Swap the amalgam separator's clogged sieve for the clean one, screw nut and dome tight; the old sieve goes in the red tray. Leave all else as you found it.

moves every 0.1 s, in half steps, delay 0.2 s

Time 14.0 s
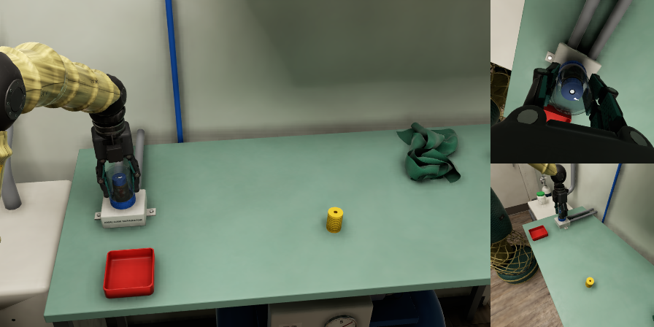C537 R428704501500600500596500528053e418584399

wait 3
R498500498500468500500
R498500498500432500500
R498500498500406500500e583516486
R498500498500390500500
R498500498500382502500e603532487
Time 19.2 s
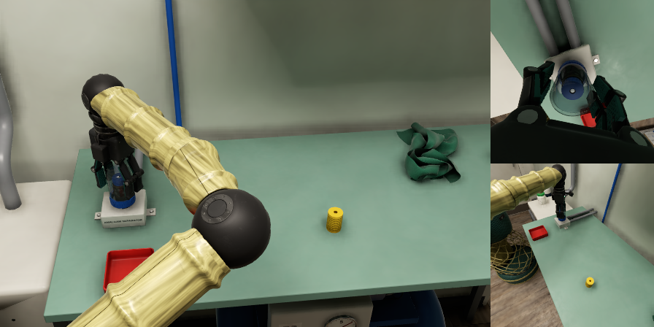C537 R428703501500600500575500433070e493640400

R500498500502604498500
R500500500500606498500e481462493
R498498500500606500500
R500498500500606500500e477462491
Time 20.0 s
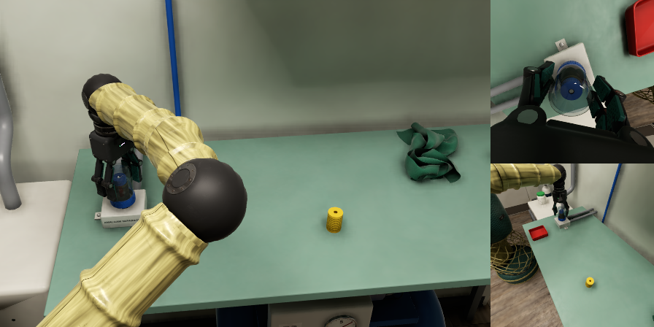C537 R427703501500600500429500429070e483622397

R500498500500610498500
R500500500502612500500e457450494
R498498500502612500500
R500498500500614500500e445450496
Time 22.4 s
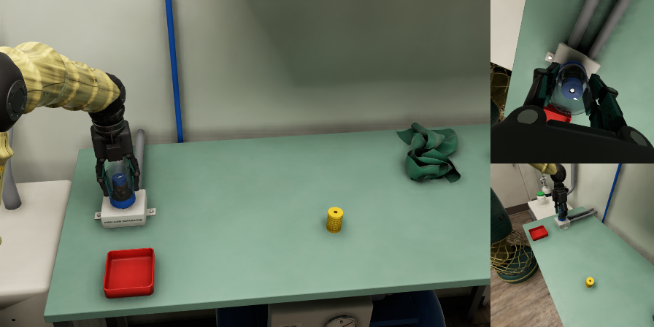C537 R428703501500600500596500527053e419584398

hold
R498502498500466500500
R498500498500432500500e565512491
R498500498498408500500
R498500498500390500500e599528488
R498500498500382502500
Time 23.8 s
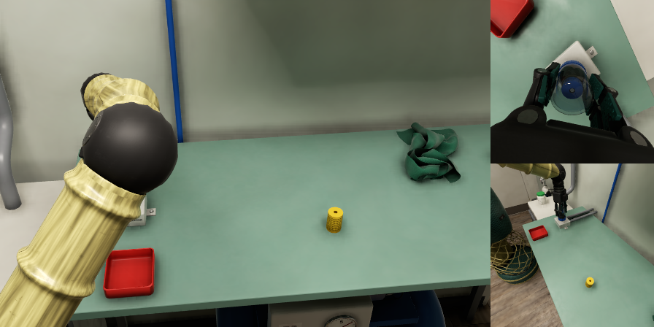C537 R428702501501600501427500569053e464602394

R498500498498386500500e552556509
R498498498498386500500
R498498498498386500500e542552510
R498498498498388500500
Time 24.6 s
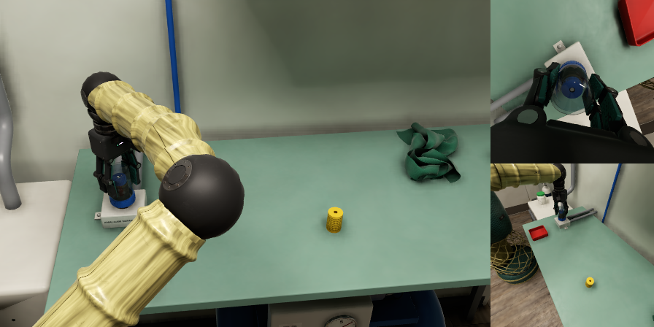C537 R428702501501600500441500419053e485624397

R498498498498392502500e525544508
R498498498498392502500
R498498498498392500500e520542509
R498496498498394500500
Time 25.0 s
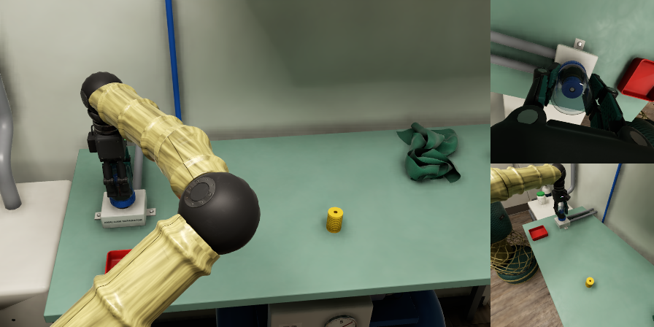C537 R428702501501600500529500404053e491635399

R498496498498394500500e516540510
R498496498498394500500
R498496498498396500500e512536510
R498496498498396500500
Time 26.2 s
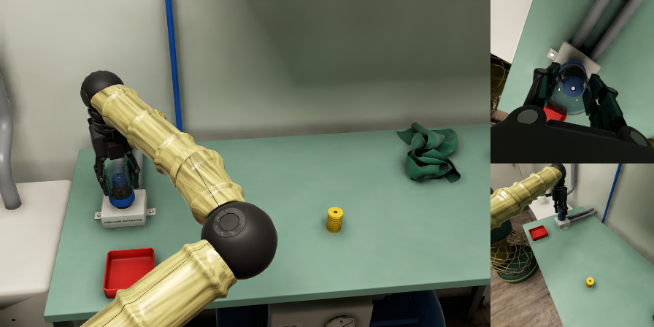C537 R427701501500600500593500538053e497651403

R500468500500534500500
R500442500500558500500e487460492
R498420500500580500500e480446489
R502416500502592498500e477436483
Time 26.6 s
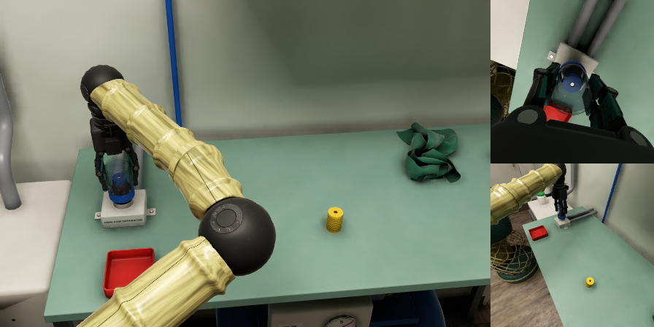C537 R428695501500600499599500514053e495646402

R510424497500596498500e478438477
R523448495500598500500e486450472
R540474494500598500500e497464466
R557502490500598500500e508478460
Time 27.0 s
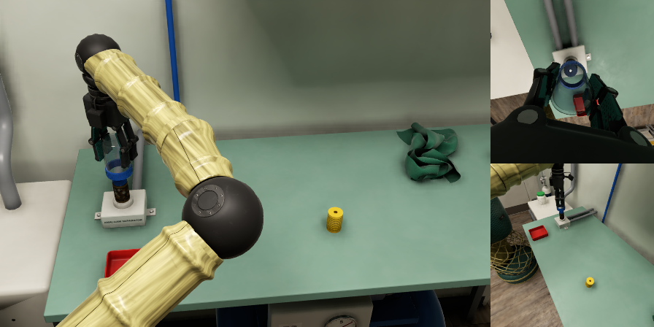C537 R429680500500600500588500452053e492636399

R569524486500598498500e516488455
R574540483500598498500e520496455
R579544485502598500500e522498454
R575548485502598500500e519498461
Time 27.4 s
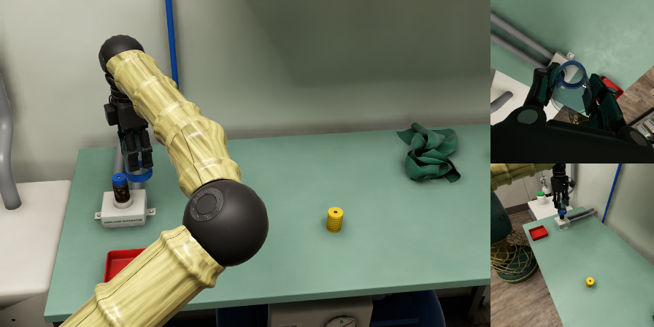C537 R442682498500600499531499405053e493631390

R564554485500598498500e514498468
R549562489500598498500e507498479
R535570493500598498500e504498487
R521574495500594500500e500498498
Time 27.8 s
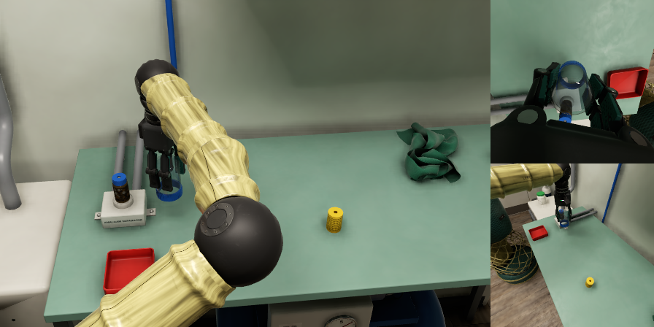C537 R458694495500600500458500409053e497630382

R508576497500586500500e497498505
R500562500500566500500e495500509
R498540500502538500500e499502506
R498522498500516500500
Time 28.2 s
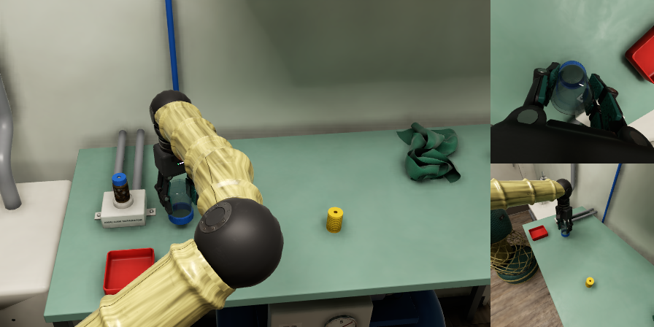C537 R462710494500600499410500456053e497630381

R500508498500504500500
hold
hold
R500504500500500500525
hold
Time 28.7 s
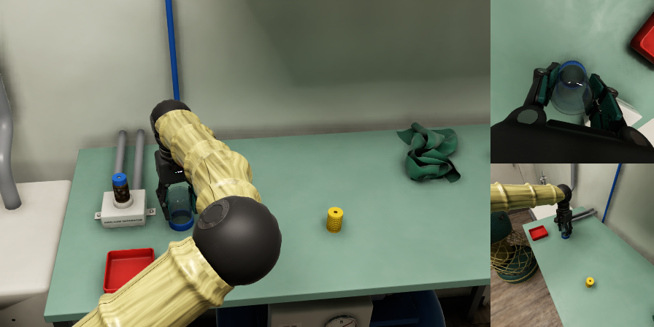C537 R462714494500600500405500467053e497630382

hold
R500500500
hold
hold
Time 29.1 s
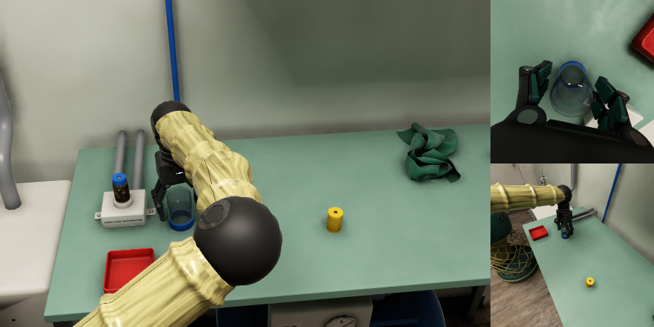C537 R462715494500600500405500468078e497630382

R500488500500514500500
R500468500500538500500
R498446500500564500500e477460491
R498430500500588498500e466448491
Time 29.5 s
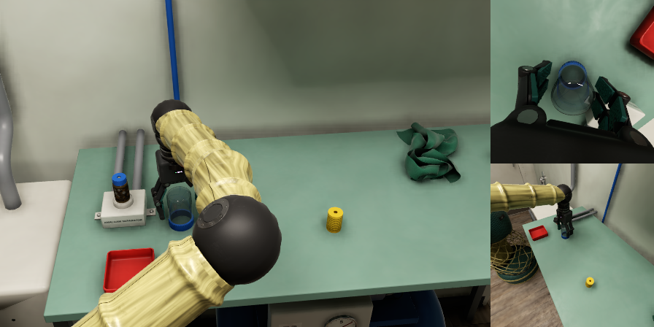C537 R462713494500600500403500476078e496630382

R498422500500600498500e456438488
R498420500500602500500e452434487
R492424503500602500497e448436491
R484436504500604500500e441436496
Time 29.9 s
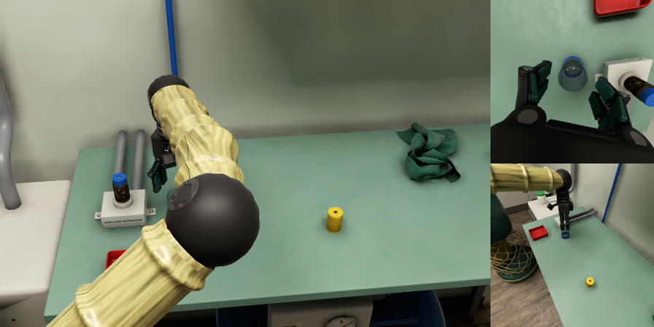C537 R462696494500600500414500550078e487615378

R467460507500602500495e434440507
R447486512500602500500e426442519
R433506514500602500493e417444528
R425514515500602500500e410446531
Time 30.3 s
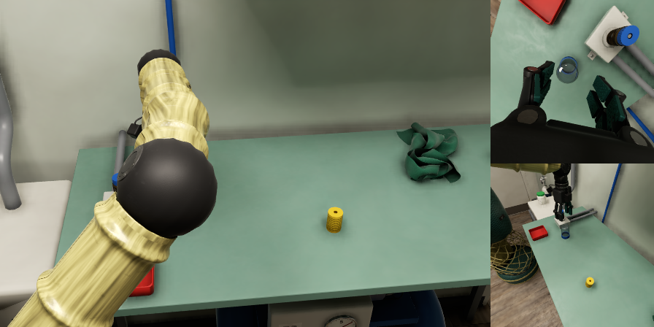C537 R457686495500600500465500594070e476605378

R421516515500604500493e402450534
R421516515500604500500e394454535
R427518514500602500495e390458534
R435524511500602500500e390464534
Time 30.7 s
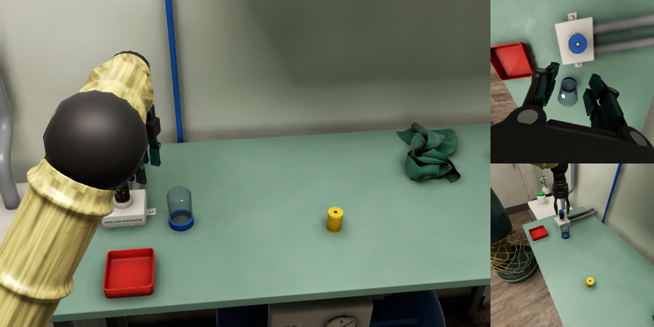C537 R438690499500600500551500586056e450590387

R453530509500590500500e405476530
R475532506500568500500e425486525
R492524501502544500460e444490516
R498510500502518500460e471494506
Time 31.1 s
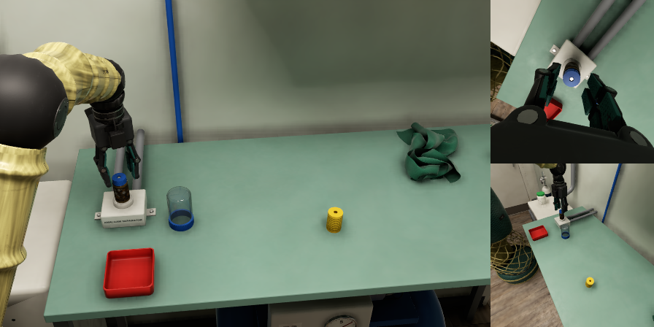C537 R427697501500600499593500536050e429584394

R500502498500504500461e492498501
hold
R498500498
R498500498500498500500
hold
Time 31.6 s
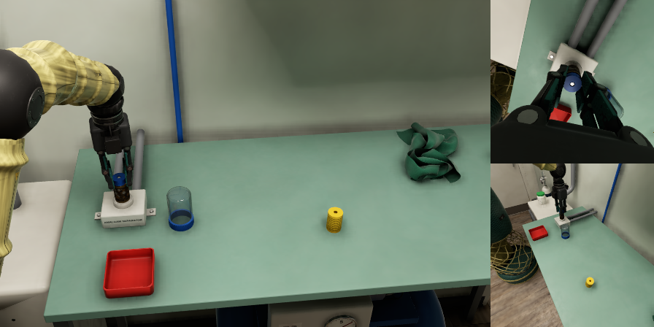C537 R428698501500600500596500527026e425584395

hold
R498500498500466500500
R498500498500432500500e562516493
R498500498500406500500
R498500498498390500500e596534492
R498500498498382500500
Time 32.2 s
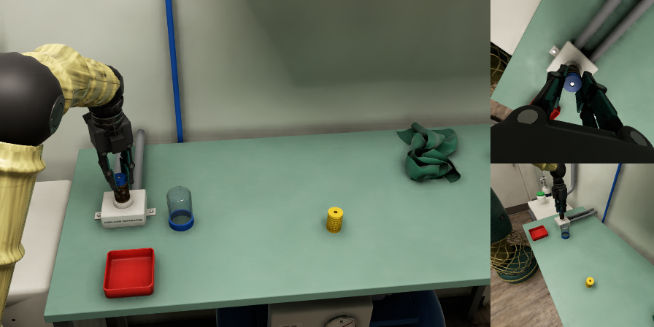C537 R428698501501600500576499565026e435586394

R498500498498382502500e596548496
R498502498498382502500
R498502498498382502500e587556502
R498502498498380502500
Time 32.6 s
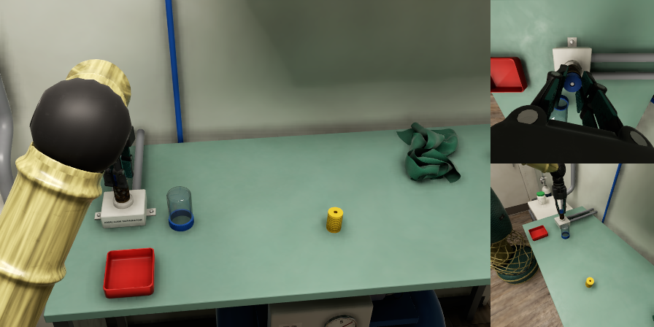C537 R428698501501600500497500600026e455595393

R498502498496380503500e576560507
R498502498496384503500
R498502498496386503500e560558510
R498502498498386500500e556560510
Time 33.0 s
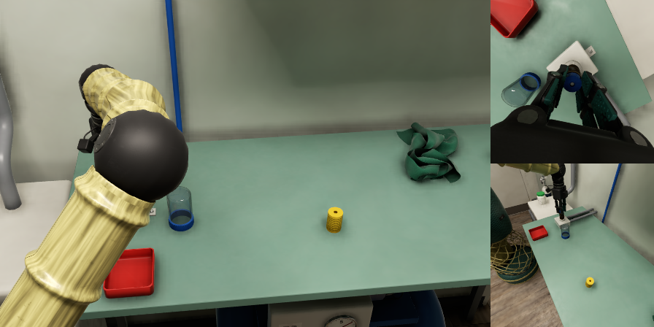C537 R428698501501600500421500561026e470607393

R498502498498388500500
R498502498498390500500e542552510
R498502498498390500500
R498502498498390500500e536550511
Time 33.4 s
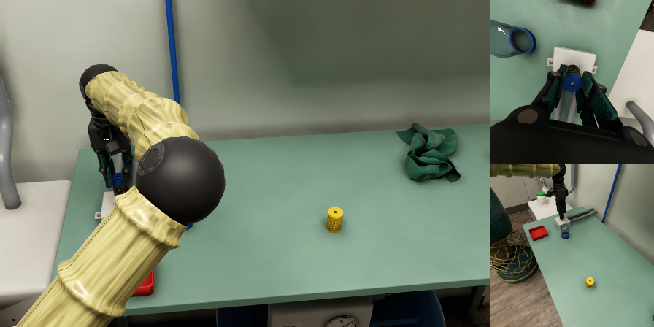C537 R428697501501600500400501492026e478615394

R498502498498392500500
R498502498498392500500e530548512
R498502498498392500500
R498502498498392500500e524546511
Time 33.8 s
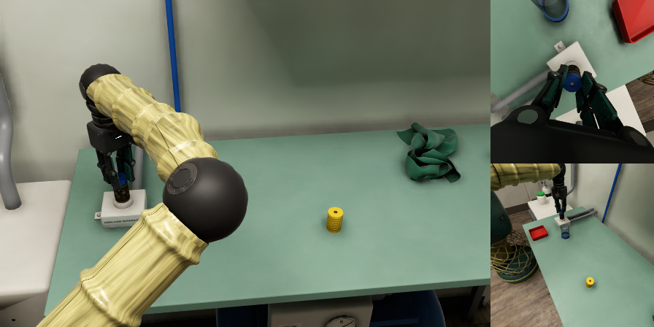C537 R428697501501600500447501415026e487628397

R498502498498392500500
R498502498498392500500e520544511
R498502498498392500500
R498502498498392500500e516540512
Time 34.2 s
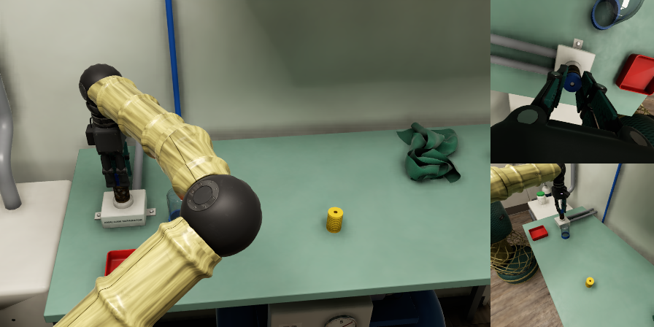C537 R428697501501600501524500403026e492637399

R498502498498392500500
R498502498498392500500e514540512
R498502498498394500500
R498502498498394500500e510536513
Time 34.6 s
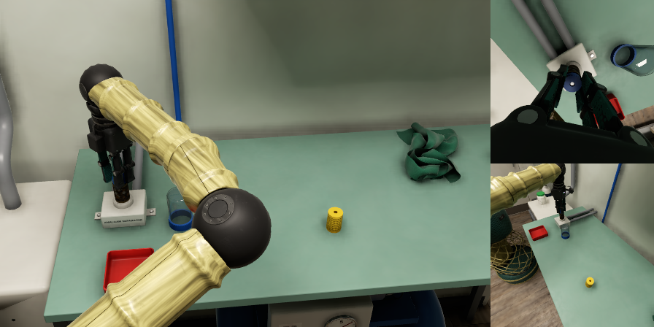C537 R428697501500600501587500451026e495645401

R498502498498400498500
R498502498498412498500e506528511
R498502498498432498500
R498502498498464498500
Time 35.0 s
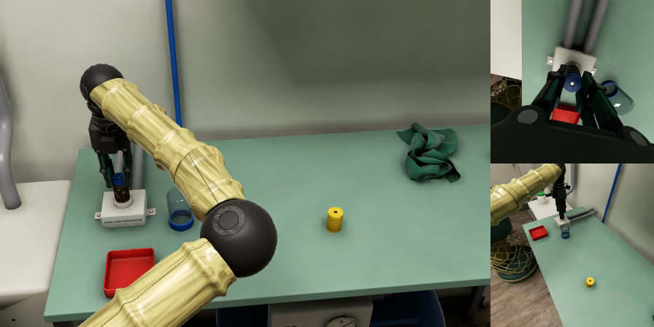C537 R428697501500600501599500515026e497649402

hold
hold
R498502498498498500517
hold
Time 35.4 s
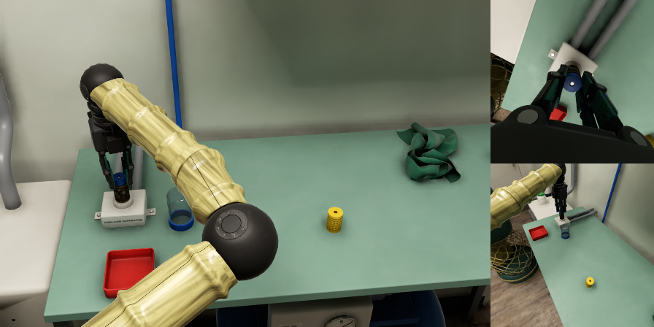C537 R428697501500600500593500537026e497652403

hold
hold
R500500500500502498500
R500500500500526498500
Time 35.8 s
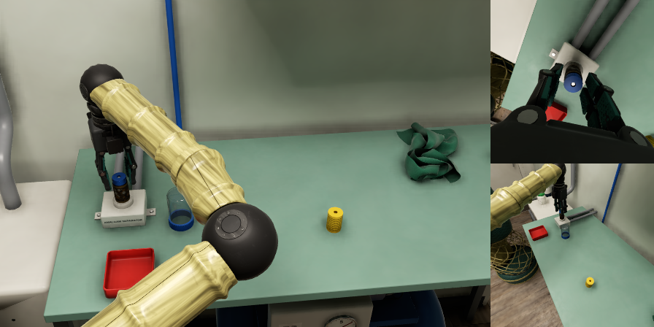C537 R427698501500600500593500537043e497652403

R498500500500556500500e497490496
R500498500500580500500
R502498500500594500500e493472491
R498498500502602500500e493472491
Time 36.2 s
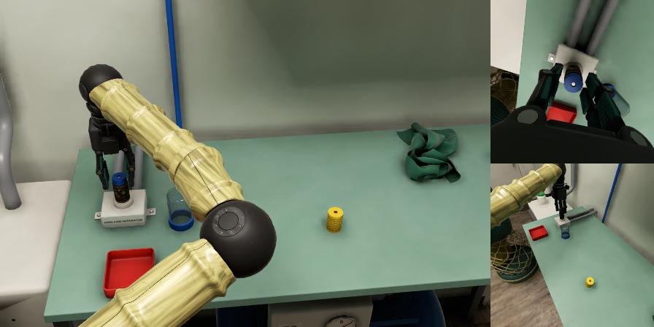C537 R428698501500600499600500500043e496649403

R498500500502604500500
R500500500500606500500e489468492
R500498500500606500500
R500498500500606500500e485464492
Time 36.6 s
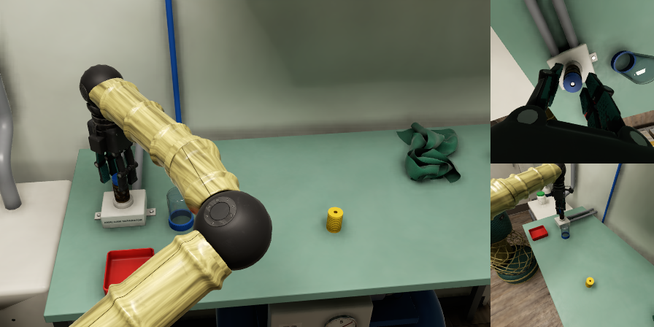C537 R427698501500600500577500437043e495644401

R498498500500606500500
R500500500500606500500e482462490
R500498500500606500500e483466492
R500498500500606498500
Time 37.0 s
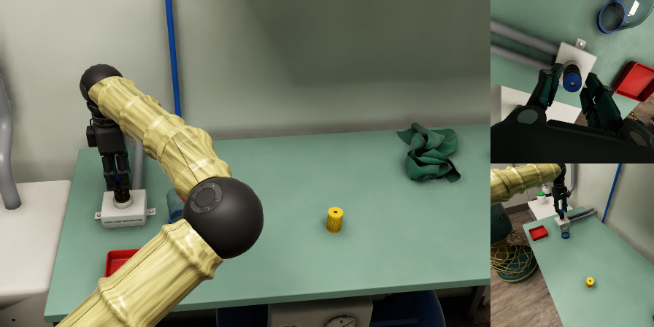C537 R427698501500600500507500400043e491636399

R498498498500606498500e477458491
R498498498500606500500
R500500500500606500500e474460490
R500498500500606500500
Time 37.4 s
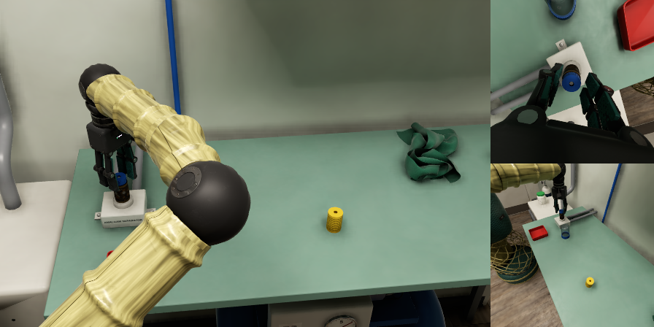C537 R427697501500600500432500426043e487627397

R498500500500606500500e468456490
R500498500502608498500e467456493
R500500500500610498500
R498498500500612500500e452450493
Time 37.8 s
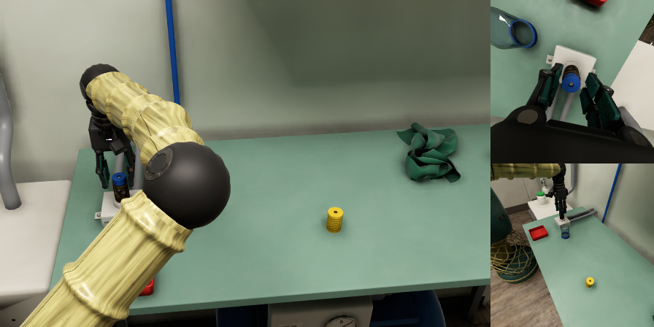C537 R427698501500600500400500499043e480618395

R498498500500612500500
R500498500500612500500e445448494
R500498500502614500500e441448494
R500498500500616498500e433450496
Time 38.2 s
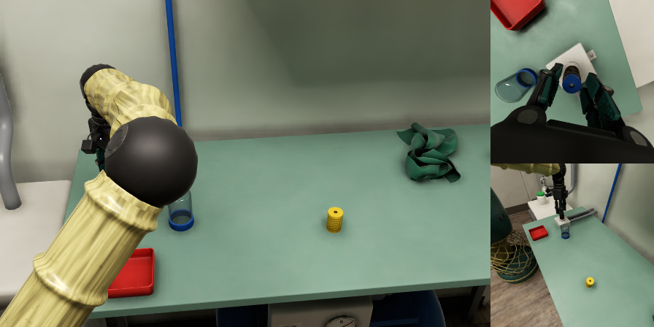C537 R427698501500600499442500582043e467604393

R500498498500618498500
R498498500500616500500e419452499
R498498500502616500500e421456501
R500500500500616500500
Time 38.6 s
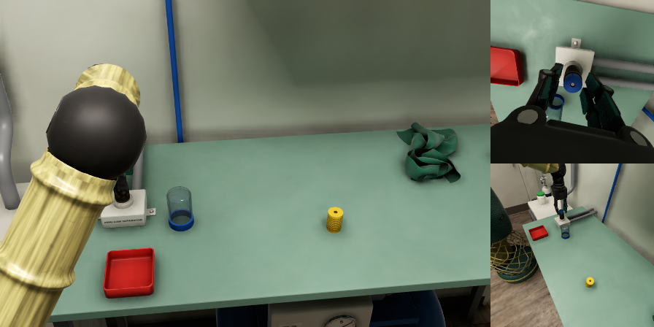C537 R427698501500600499527501596043e450593393

R500500500500612500500e408464507
R498498500500596498500e420474507
R500498500500574498460
R502500500500540500460
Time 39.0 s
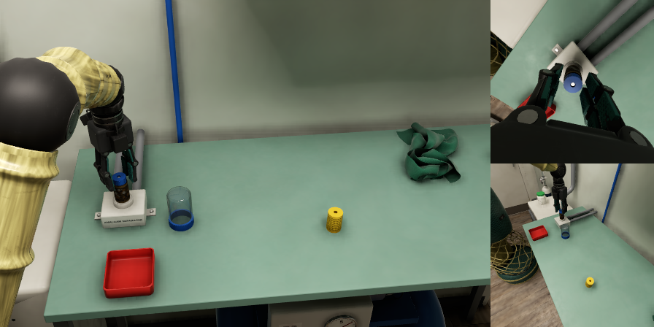C537 R427698501500600500586500552043e436587394

R500500500500512500460
R500500500500502500471
R498500498
hold
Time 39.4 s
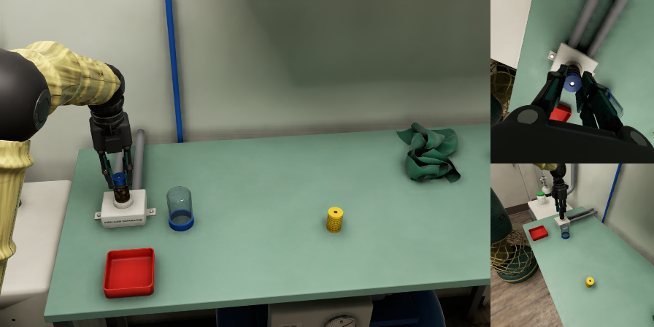C537 R428698501500600500596500527026e427584395

R498500498500498500500
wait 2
R498500498500466500500e532508495
R498500498500432500500
R498500498500408500500e580526493
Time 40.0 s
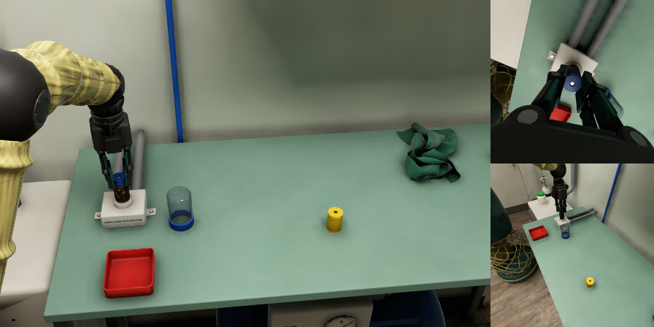C537 R428698501500600500595500530026e427584395

R498500498500390500500
R498500498500382502500e598542494
R498500498500380502500e598548496
R498500498498380502500e593554499
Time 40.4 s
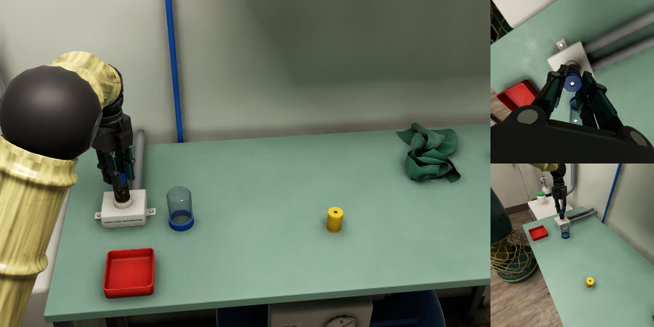C537 R428697501501600500541500591026e447591393

R498500498498380502500
R498502498498380502500e579558503
R498502498498382502500
R498502498498384502500e566560509
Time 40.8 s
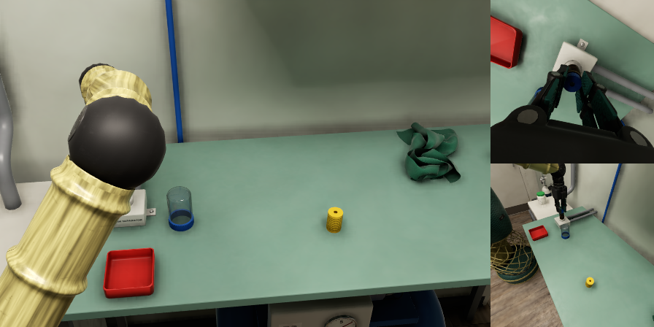C537 R428697501501600500464500593026e460599393

R498502498498386500500
R498502498498386500500e554558510
R498502498498386500500
R498502498498388500500e542554512
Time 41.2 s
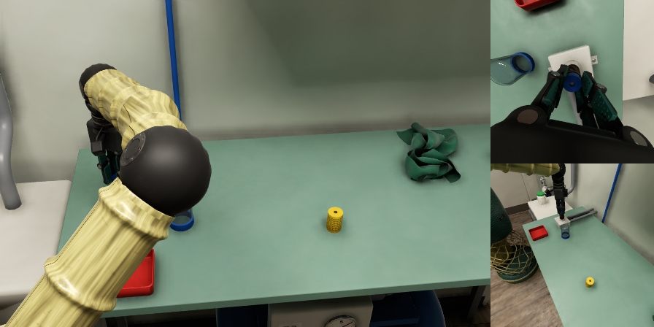C537 R428697501501600501406500533026e474610393

R498502498498390500500
R498502498498392500500e532550514
R498502498498392500500
R498502498498392500500e528548512
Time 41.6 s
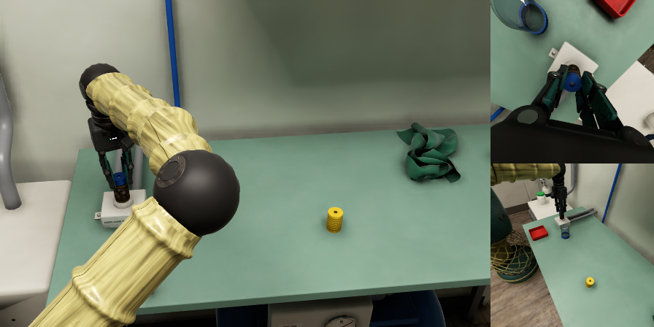C537 R428697501500600501417501444026e485624396

R498502498498392500500
R498502498498392500500e524544511
R498502498498392500500
R498502498498392500500e520544511
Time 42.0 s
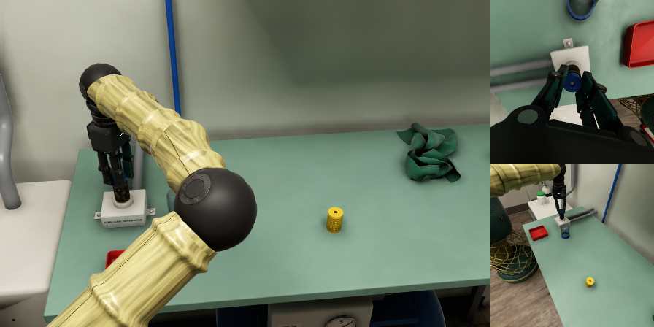C537 R428697501500600500474501403026e489631397

R498502498498390500500
R498502498498392500500e516540512
R498502498498394500500
R498502498498396500500e512538512
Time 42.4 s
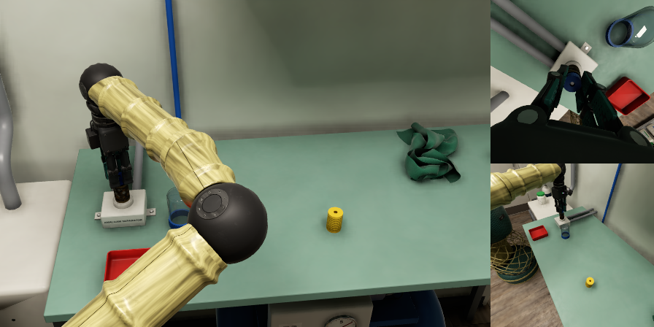C537 R428697501500600501553500415026e493639399

R498502498498396500500
R498502498498396500500e510536511
R498502498498400500500
R498502498498408500500e506528511
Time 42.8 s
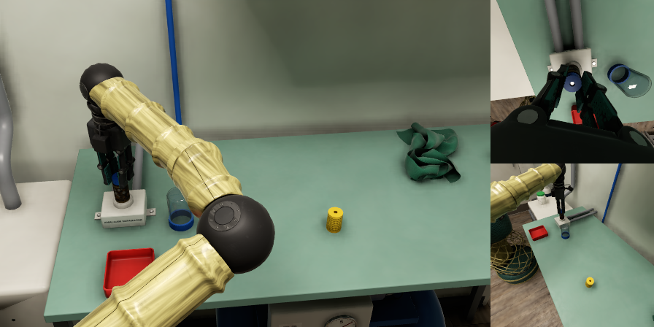C537 R428697501500600501597500476026e496647401

R498502498498428498500
R498502498498462498500
hold
R498502498500496500500
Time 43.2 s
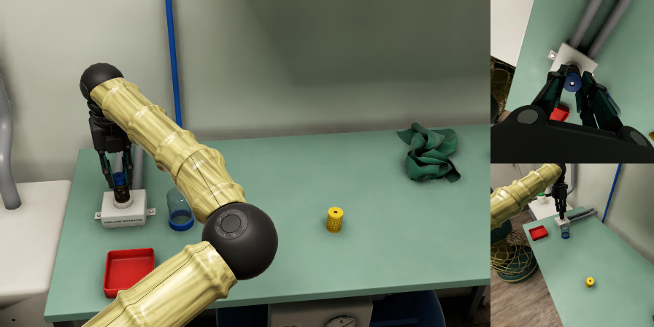C537 R428697501500600500594500535026e497652403

hold
hold
R498502498500500500517
hold
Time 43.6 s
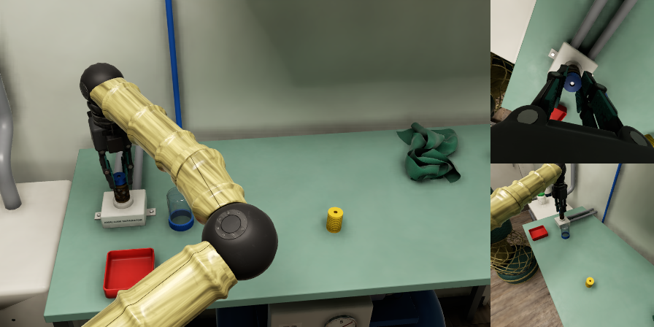C537 R428697501500600500593500537026e497652403

hold
hold
R500500500500508500500e500504502
R500500500500538500500e498496500
